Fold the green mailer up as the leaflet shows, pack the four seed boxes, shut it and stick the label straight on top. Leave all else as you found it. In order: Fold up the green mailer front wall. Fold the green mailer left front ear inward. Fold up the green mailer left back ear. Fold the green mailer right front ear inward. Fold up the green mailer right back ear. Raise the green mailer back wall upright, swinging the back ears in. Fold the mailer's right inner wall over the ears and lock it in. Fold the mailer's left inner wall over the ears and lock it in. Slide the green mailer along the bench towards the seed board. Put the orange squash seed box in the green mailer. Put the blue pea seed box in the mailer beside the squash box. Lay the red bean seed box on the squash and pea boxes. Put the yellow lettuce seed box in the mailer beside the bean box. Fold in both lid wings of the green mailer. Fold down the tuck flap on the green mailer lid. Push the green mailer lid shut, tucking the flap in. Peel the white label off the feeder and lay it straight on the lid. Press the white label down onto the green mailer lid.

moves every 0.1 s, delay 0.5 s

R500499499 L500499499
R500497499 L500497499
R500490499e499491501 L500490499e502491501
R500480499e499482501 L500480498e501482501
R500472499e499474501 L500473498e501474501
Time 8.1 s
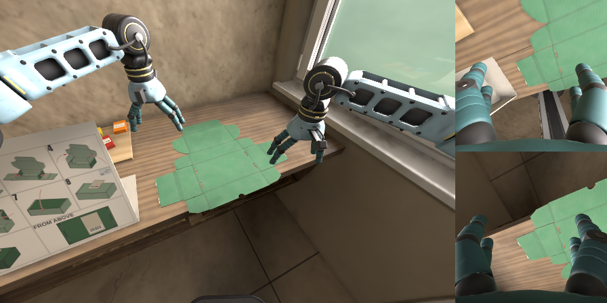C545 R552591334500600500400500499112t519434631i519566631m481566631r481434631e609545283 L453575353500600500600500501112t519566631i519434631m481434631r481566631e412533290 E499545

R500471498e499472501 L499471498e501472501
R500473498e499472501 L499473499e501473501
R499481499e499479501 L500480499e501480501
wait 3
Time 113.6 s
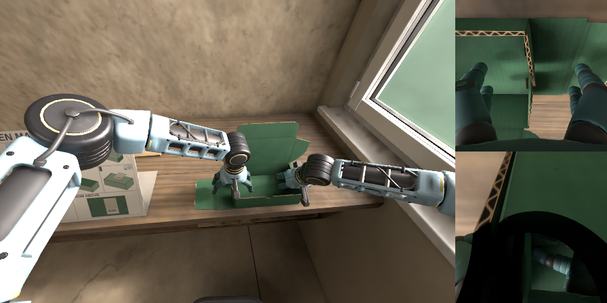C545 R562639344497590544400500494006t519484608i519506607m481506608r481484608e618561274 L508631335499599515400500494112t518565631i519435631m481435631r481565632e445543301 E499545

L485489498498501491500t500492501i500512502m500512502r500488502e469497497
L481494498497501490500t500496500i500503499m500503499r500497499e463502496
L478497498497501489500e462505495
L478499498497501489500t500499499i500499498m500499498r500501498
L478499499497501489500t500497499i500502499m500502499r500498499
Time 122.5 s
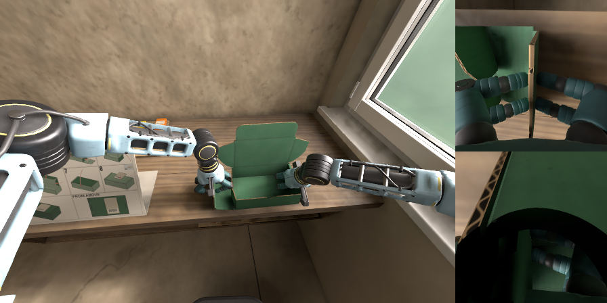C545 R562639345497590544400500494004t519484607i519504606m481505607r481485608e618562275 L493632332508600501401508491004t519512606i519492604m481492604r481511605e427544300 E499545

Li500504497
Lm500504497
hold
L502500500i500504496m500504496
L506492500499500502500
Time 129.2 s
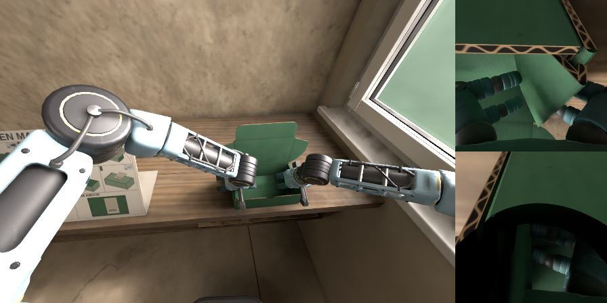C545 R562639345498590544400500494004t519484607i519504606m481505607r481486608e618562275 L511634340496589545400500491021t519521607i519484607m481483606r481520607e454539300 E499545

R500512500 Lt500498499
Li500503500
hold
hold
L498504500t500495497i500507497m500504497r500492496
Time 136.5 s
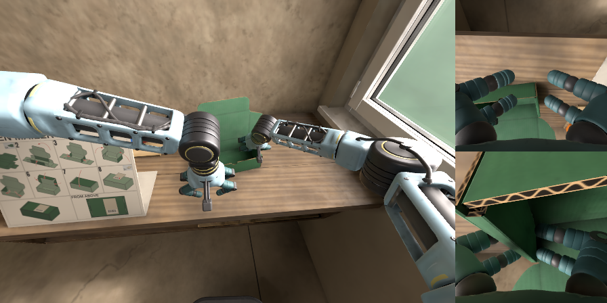C545 R531627384496585553400499493021t519477609i519514607m481517608r481480609e583563299 L491602314498598517400500491036t519526610i519474610m481474610r481525610e421524290 E499545

R547467461477500498500i500502501m500501501
R533476471483499499500
R518487484
hold
L499500499
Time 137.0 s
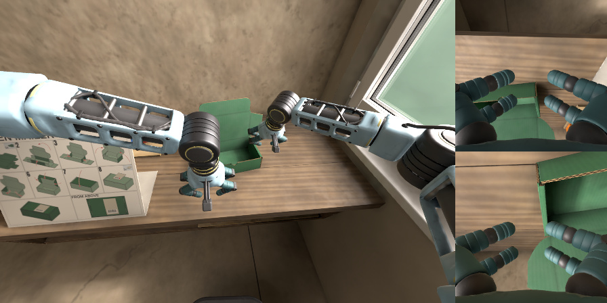C545 R542610372497592538400500494033t519475610i519524610m481525610r481475610e594554295 L491602314498598517400500491036t519526610i519474610m481474610r481525610e421525290 E499545

hold
hold
hold
hold
R499499498 L498499498
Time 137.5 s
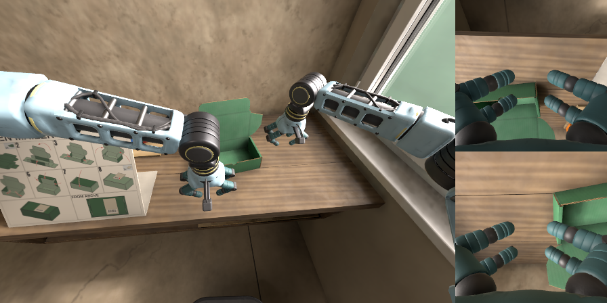C545 R553603363498598521400499493035t519474610i519525610m481526610r481475610e601550290 L491602314498598517400499491036t519526610i519474610m481474610r481525610e421525290 E499545

R499498498
hold
hold
L500500499
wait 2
Lt500502502i500498502m500498502r500502502
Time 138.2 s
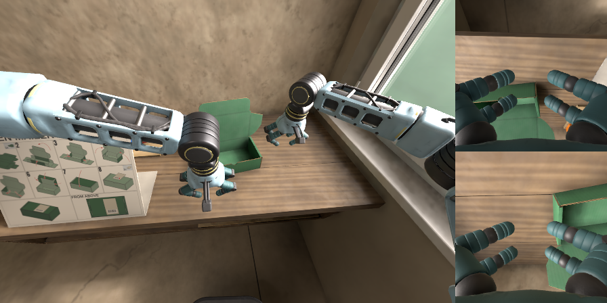C545 R553603363498598521400499493035t519474610i519525610m481526610r481475610e601550290 L491602313498598517400500491036t519526610i519474610m481474610r481525610e420524290 E499545

Lt500511512i500490512m500489512r500511512
Lt500524519i500475520m500475520r500525520
Lt500531517i500466518m500466518r500534518
Lt500529509i500470511m500471511r500530511
hold
Li500491500m500491500r500509500
Lt500503500m500496500
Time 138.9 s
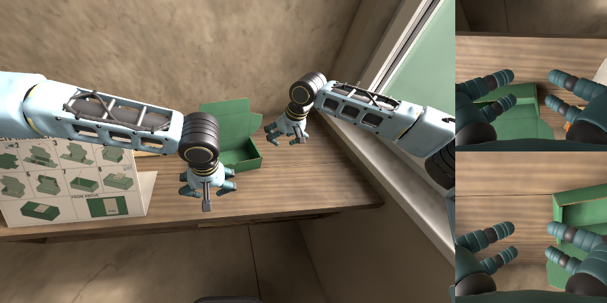C545 R553603363498598521400499493035t519474610i519525610m481526610r481475610e601550290 L491602313498598517400499491041t519529614i519472613m481472613r481528613e420525290 E499545

Lr500502500
Rt500498502i500502502m500502502r500498502
Rt500490512i500511512m500510512r500489512
Rt500477519i500525520m500525520r500475520
Rt500469518i500534518m500534518r500466518
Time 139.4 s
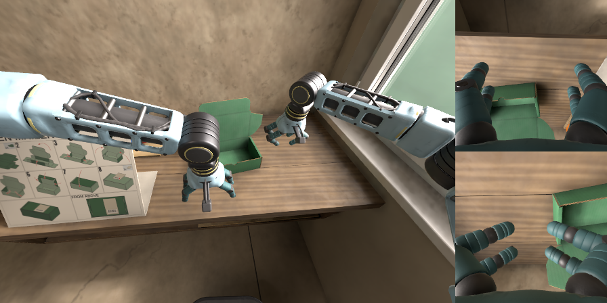C545 R553603363498598521400499493035t519474610i519525610m481526610r481475610e601550290 L491602313498598517400499491112t519565631i519435631m481436631r481564631e420525290 E499545

Rt500471510i500530511m500530511r500470511
hold
Rt500492500i500509500m500509500r500491500
hold
hold
Ri500501500r500499500 L509515513
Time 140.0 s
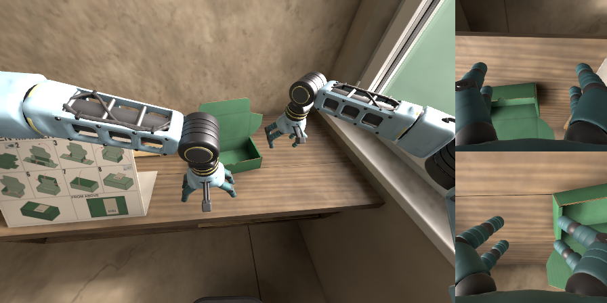C545 R553603363498598521400499493077t519453629i519546628m481546628r481454628e601550290 L491602313498598517400499491112t519567631i519434631m481434631r481566631e420525290 E499545

L520531527501501500500
R500500499 L528542538502501500500
L530546541
L529545541503501499500e540531518
L526543540503502499500
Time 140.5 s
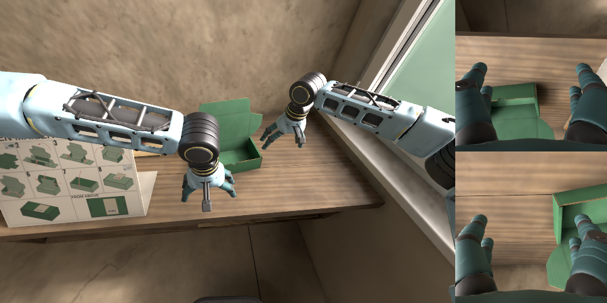C545 R553603363498598521400499493112t519434631i519565631m481565631r481435631e601550290 L491602314498598517400500491112t519567631i519434631m481434631r481566631e420525290 E499545

L518535539
L510527538
L503516532
L499509526
L498503521
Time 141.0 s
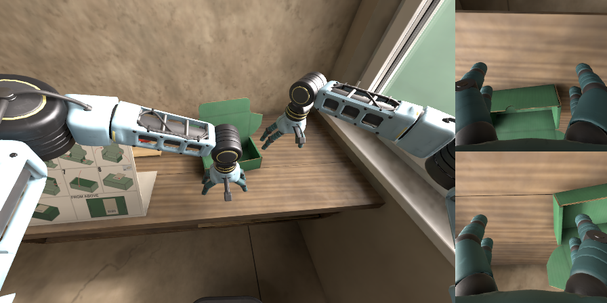C545 R553603363498598521400499493112t519434631i519566631m481566631r481434631e601550290 L502620329498598518400499492112t519566631i519434631m481434631r481566631e434535298 E499545

L498501518
L498499516
L498499515501500500500
L498499515
L498498514t500499500r500499500
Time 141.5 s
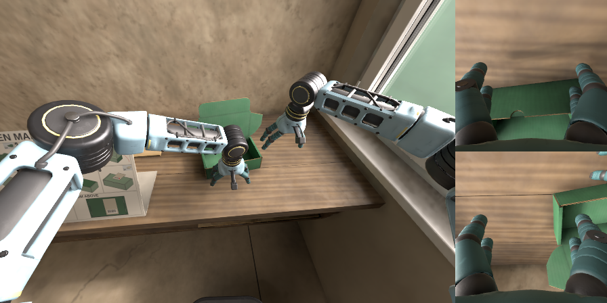C545 R553603363498598521400499493112t519434631i519566631m481566631r481434631e601550290 L506629344498598519400500493112t519566631i519434631m481434631r481566631e444546301 E499545

L499494502e502495499
L500488489t500497500i500502500m500502500r500497500
L501477481t500495502i500507502m500507502r500493502
L500468481t500491503i500514504m500514504r500486504
L500462483t500497500i500504500m500503500r500497500
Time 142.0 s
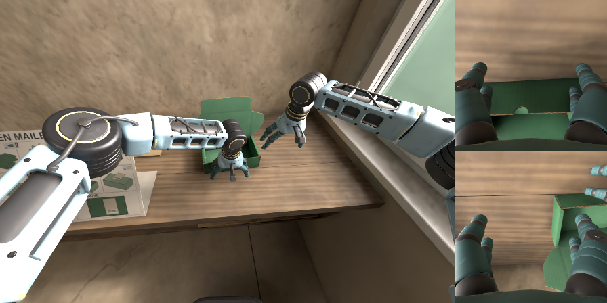C545 R553603363498598521400499493112t519434631i519566631m481566631r481434631e601550290 L506630351498598520400500493112t519566631i519434631m481434631r481566631e446549301 E499545

L500459484t500499500i500501500m500501500r500499500
L500459484t500497500i500506501m500506501r500495501
L500460484t500498499i500500498m500500498r500500498e494477493
L500472488e497484495
Lm500498498
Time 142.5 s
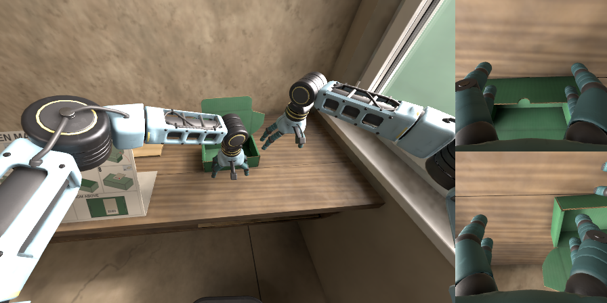C545 R553603363498598521400499493112t519434631i519566631m481566631r481434631e601550290 L506622347498598521400500493101t519559633i519442633m481442633r481558634e444544301 E499545

Lt500498500i500503500m500503500r500497500
Lt500491501i500514502m500514502r500487502
Lt500501500i500499500m500500499r500500499
Lt500503499i500496499r500503499
R499497498e497495502 L499498499
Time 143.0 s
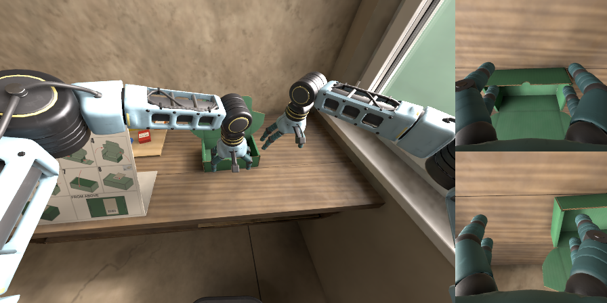C545 R553603363498598521400499493112t519434631i519566631m481566631r481434631e601550290 L506606341499598521400500493097t519557632i519444632m481443632r481557632e440534298 E499545

R499493499e497491502 L499493499m500496499e501495500
R499487499e497486502 L499487499m500498500e501488500
R499480499e498481502 L499479499e501481500
R499473498e498477502 L499473498r500501500e500477500
R499469498e498474502 L499470498e500475500
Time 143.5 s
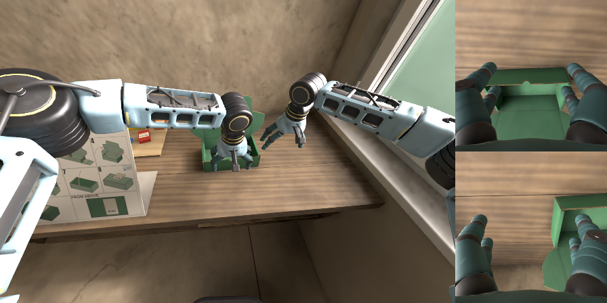C545 R553603363498598521400499493112t519434631i519566631m481566631r481434631e601550290 L507606341498598520400500493095t519556631i519445632m481446631r481555632e440533298 E499545

R499469498e498474502 L499470499e500475500
R499471499e497474502 L499472499e501475500
R499474499e497476502 L499474499e501477501
R499475499e498476502 L499475499e501477501
R499474499e498475502 L499474499e501476501
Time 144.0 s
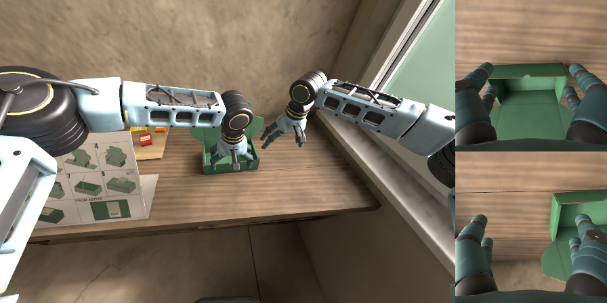C545 R553602363498598521400499493112t519434631i519566631m481566631r481434631e601550290 L506605341498598521400500493099t519558631i519443631m481443631r481557631e440534298 E499545

R499473499e498474502 L499473499e501475501
R499473499e498474502 L499473499e501475501
R499472498e498473502 L499473499e501474501
R499472498e498473502 L499473499e501474501
R500471498e498472502 L500471499e501473500
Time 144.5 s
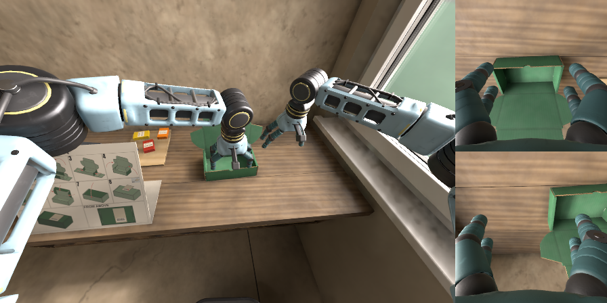C545 R553601362498598521400499493112t519434631i519566631m481566631r481434631e601549290 L506604341498598520400500493099t519558631i519443631m481443631r481557631e440534298 E499545

R500473499e498473502 L500472498e501474500
R499474499e497474502 L499474498e501475500
R499478499e497477502 L499478498e501478501
R499484499e498481502 L499484499e501482501
hold
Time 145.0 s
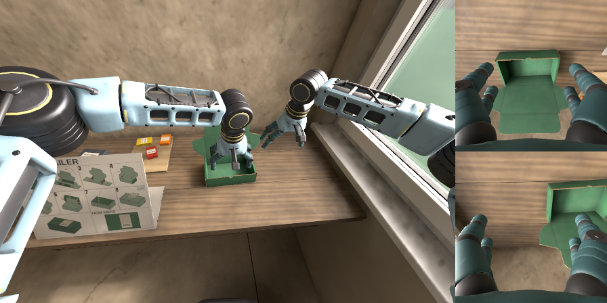C545 R553601362498598521400499493112t519434631i519566631m481566631r481434631e601550290 L506604341498598520400500493099t519558631i519443631m481443631r481557631e440534298 E499545

hold
hold
R499498498
hold
R499498498
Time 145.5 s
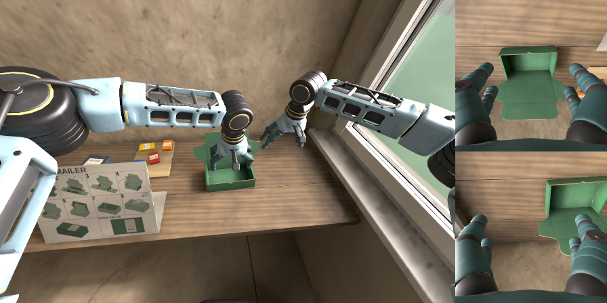C545 R553602363498598521400499493112t519434631i519566631m481566631r481434631e601549290 L507605341498598521400500493099t519558631i519443631m481443631r481557631e440534298 E499545

hold
B502503496
B506509486
B513517471
B520526457
B526533446
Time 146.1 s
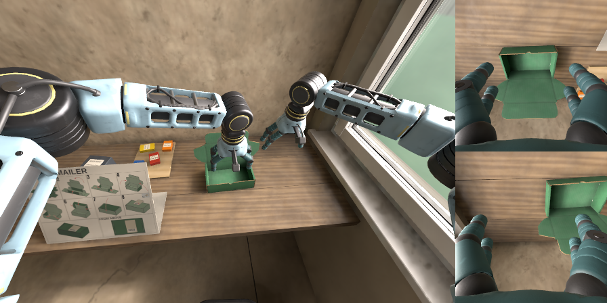C545 R553602362498598521400499493112t519434631i519566631m481566631r481434631e601549290 L507606341498598520400500493099t519558631i519443631m481443631r481557631e440533298 E499545

B531538437
B534542431
B536544427
B536543426
L500499498 B535542428
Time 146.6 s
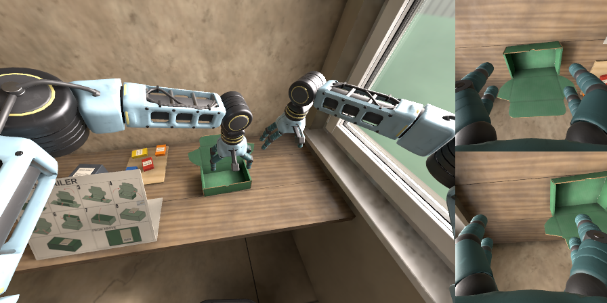C545 R552602363498598521400499493112t519434631i519566631m481566631r481434631e599549292 L506606342498598521400500493099t519558631i519443631m481443631r481557631e439533299 E499545

B532539434
B528534442
B522528453
B516521465
B509513479
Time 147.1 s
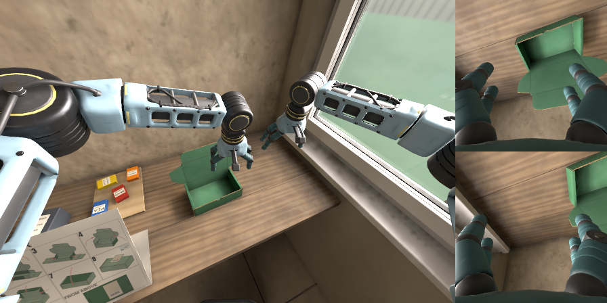C545 R553602363498598521400499493112t519434631i519566631m481566631r481434631e601549290 L507606341498598520400500493099t519558631i519443631m481443631r481557631e441533298 E499545

hold
hold
hold
hold
hold
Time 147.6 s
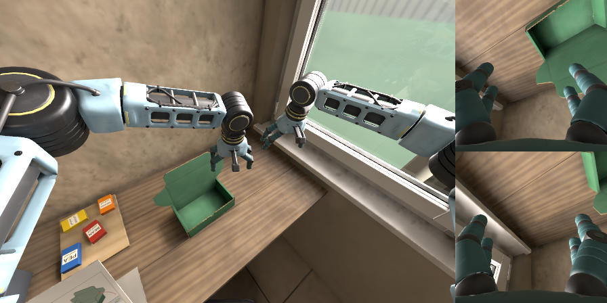C546 R553602362498598521400499493112t519434631i519566631m481566631r481434631e602549289 L507606341499598520400500493099t519558631i519443631m481443631r481557631e441533297 E499545

hold
hold
hold
hold
hold
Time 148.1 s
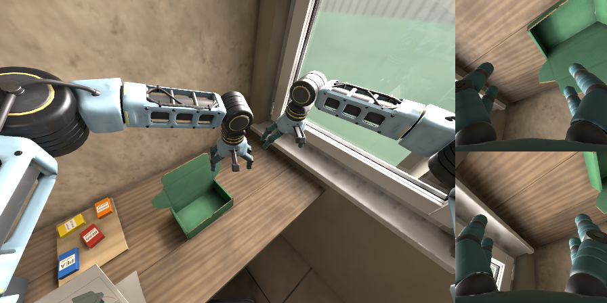C545 R553602363498598521400499493112t519434631i519566631m481566631r481434631e600549290 L506605341498598521400500493099t519558631i519443631m481443631r481557631e440533298 E499545

hold
hold
E504501
E523503
E554507
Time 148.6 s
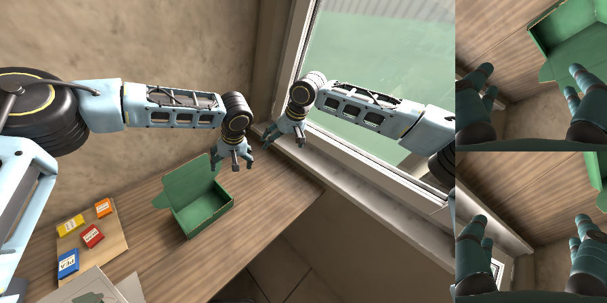C545 R553602362498598521400499493112t519434631i519566631m481566631r481434631e601549290 L507606341498598521400500493099t519558631i519443631m481443631r481557631e440533298 E499545

E588511
E612514
E619515
E608513
E579510
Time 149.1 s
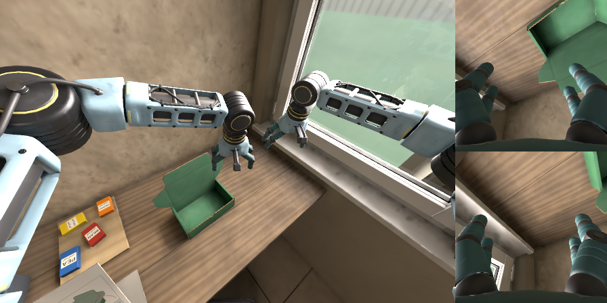C546 R556602361498598521400499496112t519434631i519566631m481566631r481434631e602549288 L509606341499598520400500496099t519558631i519443631m481443631r481557631e442533299 E500545

hold
hold
hold
hold
hold
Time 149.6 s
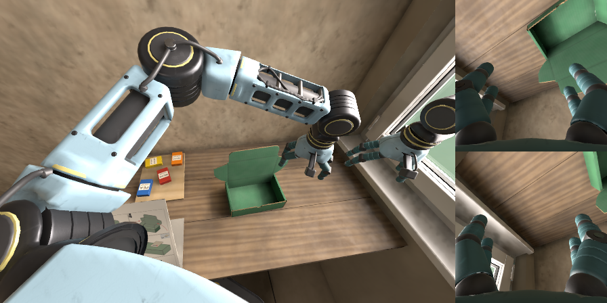C549 R616601316509598519412499548112t519434631i519566631m481566631r481434631e618547229 L566604323510598518412500548099t519558631i519443631m481443631r481557631e486532321 E531549

hold
hold
Rt500501500i500497501m500497501r500503501 L477513504498491500500t500497501i500504501m500504501r500497501
Rt500506502i500491503m500491503r500509503 L456528508496482501500t500493502i500509502m500510502r500491502
Rt500504500i500495500m500495500r500505500 L440539512494475502500t500497501i500504501m500504501r500497501e465506524
Rt500503499 L435541513494472502500t500494501i500509501m500509501r500491501e464506522
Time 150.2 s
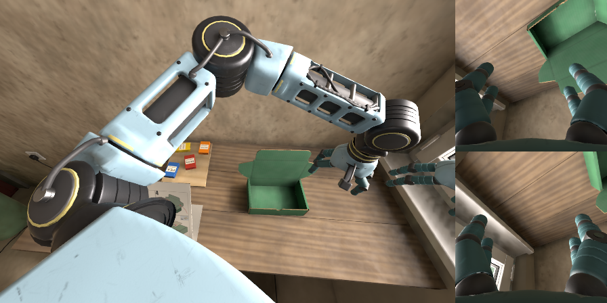C551 R628601298512598517420499561112t519434631i519566631m481566631r481434631e616547211 L579604312512598516420500561099t519558631i519443631m481443631r481557631e501531323 E540550

Rt500501498i500500498m500499498r500501498 L434542513494472502500t500502499i500499499m500499499r500502499
Rt500503499i500498499m500498499r500502499 L434541512494472503500t500497500i500506500m500506500r500494500
Rt500505500i500497500m500496500r500504500 L433539512494475503500t500502499i500498499m500499499r500502499
Rt500506500i500496500m500495500r500505500 L432536512495479502500t500495500i500507500m500507500r500494500e449521518
Rt500505500i500496500m500495500r500505500 L430532513496486502500t500501499i500500499m500500499r500501499e438530517
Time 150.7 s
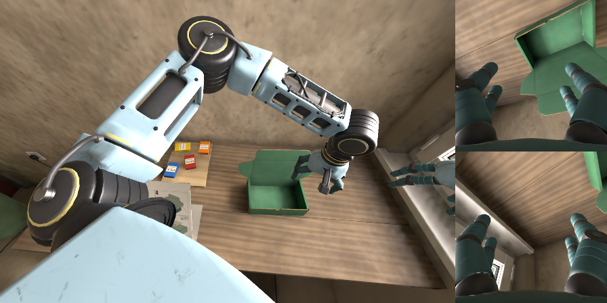C551 R628601298512598517420499561105t519439632i519560633m481560632r481440633e616547211 L565613315508599514410501543089t519553632i519448632m481449632r481552633e494532328 E540550

Rt500505500i500496500m500496500r500504500 L428529513498493501500t500495500i500508500m500508500r500493500e428538512
Rt500505500i500496500m500496500r500504500 L426526513t500499500i500501500m500500499r500500499e422541503
Rt500505500i500496500m500496500r500504500 L426524514t500494500i500508500m500508500r500492500e420534493
Rt500505500i500496500m500495500r500504500 L430521518t500500499i500496499m500495499r500502499e423529484
Rt500505500i500491500r500504500 L435520523i500497499m500497499r500501499e430522476
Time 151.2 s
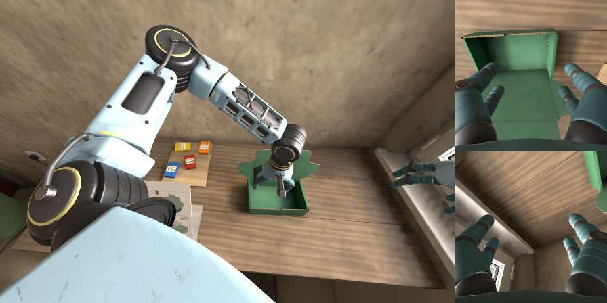C551 R628601298512598517420499561096t519445631i519557631m481556631r481444631e616547211 L537630321502600508400501508082t519550632i519453632m481453632r481549632e475537337 E540550

Rt500505500i500496500m500495500r500504500 L444517534t500501500m500495500e442515475
Rt500505500i500491500m500495500r500504500 L453514545501501501500t500498500i500499500m500499500r500500499
Rt500505500i500496500r500504500 L462511558r500499500
Rt500505500m500495500r500509500 L470509566501501501500t500499500
Rt500504500i500496500m500495500r500504500 L475507572t500496500i500508500m500507500r500492500
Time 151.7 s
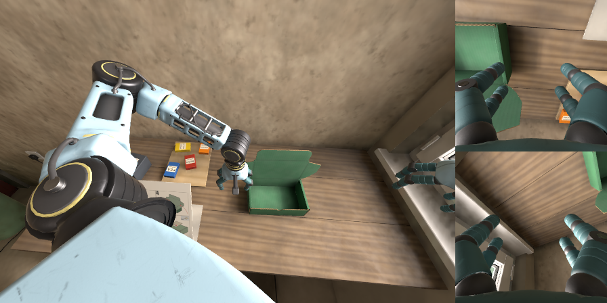C551 R628600298512598517420499561083t519452631i519552631m481550631r481449631e617547211 L507641328501600506400501504074t519547631i519457632m481456631r481545632e442552338 E540550

Rt500505500m500495500r500504500 L478506574501501500500t500497500i500503500m500503500r500497500
Rt500504500i500496500m500495500r500504500 L478505575t500495500i500506500m500507500r500493500
Rt500505500i500496500m500495500 L479505575501501500500t500499500i500501500m500501500r500499500
Rt500504500i500496500m500495500r500505500 L479505575t500499500i500500499r500501500e528501515
Rt500505500i500490500m500495500r500510500 L480506573502501500500t500499500i500501500m500501500r500499500e535505517
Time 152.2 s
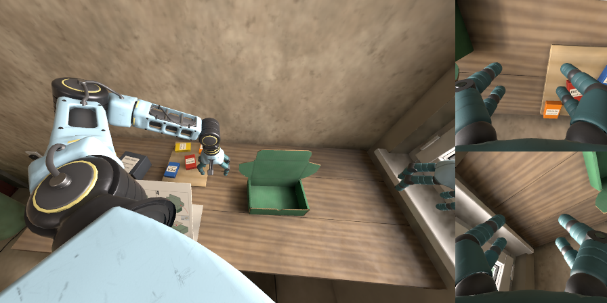C551 R628600298512598517420499561068t519459631i519544631m481544631r481457631e617547211 L489647350501600506400500505076t519546631i519454631m481454631r481545631e424556330 E540550

Rt500505500i500495500m500495500r500505500 L480517565502501500500i500501500m500501500r500500501e540512516
Ri500495500m500495500r500505500 L481527552r500499500
Rt500501500i500499500m500499500r500501500 L488524533502501500500t500499500
Rt500504499i500492499m500494499r500508499 L495513516
Rt500501500i500497500m500497500r500503500 Li500499500r500501500
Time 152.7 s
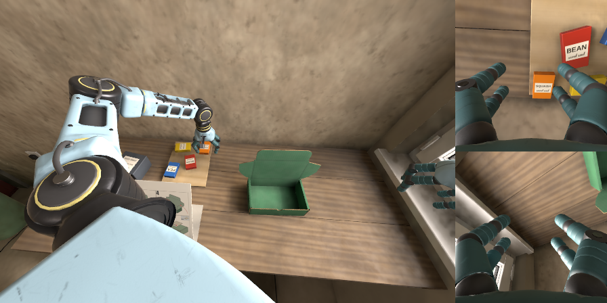C551 R628600298512598517420499561056t519466631i519538631m481537631r481462631e617547211 L480650382501600505400500506067t519542631i519459631m481459631r481541631e429557333 E540550

Rt500504500i500493499m500492499r500507499 Lr500501500
Rt500498501i500501500m500499500r500499500
Ri500501500m500501500
hold
Rt500499500 L501498499
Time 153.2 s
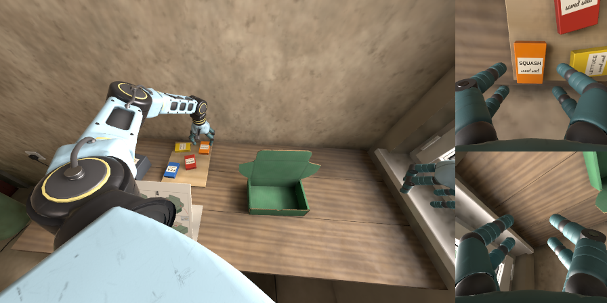C551 R628601297512598517420499561043t519471631i519531631m481531631r481470631e617547211 L473659399500600506400500507065t519541631i519460631m481459631r481540631e442563337 E540550

R501500498 L502498499
hold
hold
hold
hold
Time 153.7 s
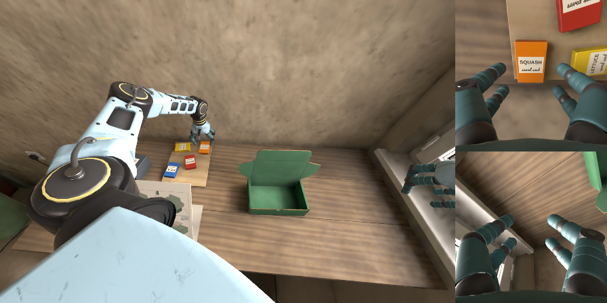C551 R628601298512598517420499561043t519470631i519530631m481530631r481470631e617547211 L474659399500600507400500507065t519541631i519459631m481459631r481540631e443564337 E540550

L500513497500501500500
L500527497
L500534497
L500532498
L500521498
hold
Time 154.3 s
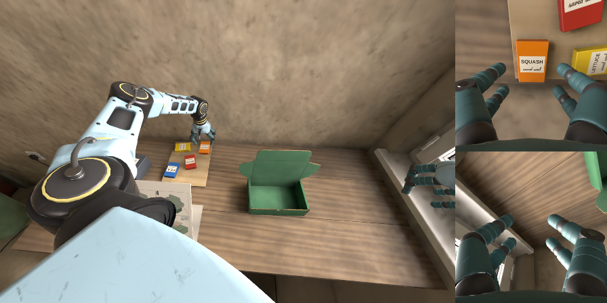C551 R628601297512598517420499561044t519470631i519530631m481530631r481470631e617547211 L474659400501600507400500507065t519541631i519459631m481459631r481540631e443564337 E540550

hold
Lt500495500i500505500m500505500r500495500
hold
Lt500495500i500505500m500505500r500495500
Lt500495500i500505500m500505500r500495500
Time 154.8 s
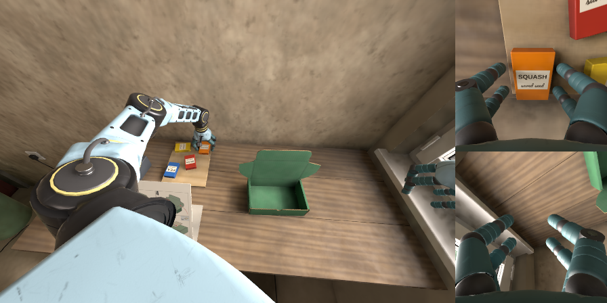C551 R628601297512598517420499561044t519470631i519530631m481530631r481470631e617547211 L474671399501600506400500508065t519541631i519459631m481459631r481541631e449572337 E540550

Lt500495500i500505500m500505500r500495500
Lt500495500i500505500m500505500r500495500
Lt500495500i500505500m500505500r500495500
Lt500499500i500501500m500501500r500499500
Lt500497499i500506499m500506499r500494499
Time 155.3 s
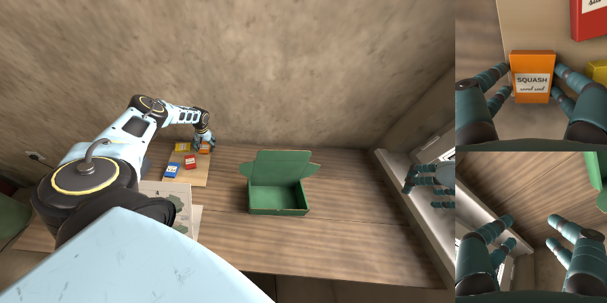C551 R628601297512598517420499561044t519470631i519530631m481530631r481470631e617547211 L474671399500600507400500508058t519537631i519463631m481463631r481537631e450572337 E540550

Lt500493499i500511498m500511498r500489498
Lt500491498i500514497m500515497r500485497
hold
Lt500492499
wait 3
L499499498
hold
